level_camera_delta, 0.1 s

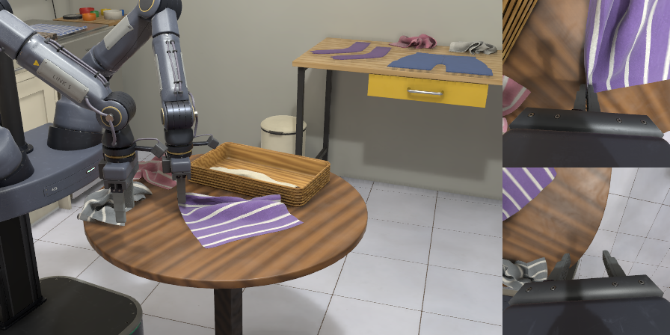R -274 606 1201, 0 100 0, -6 0 -100, 62. L -181 698 1451, 0 100 0, 17 0 -99, 2. Camera 731, 0 39 92, 100 0 0

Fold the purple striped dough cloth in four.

R515502495500493500500 L485501503500497500498
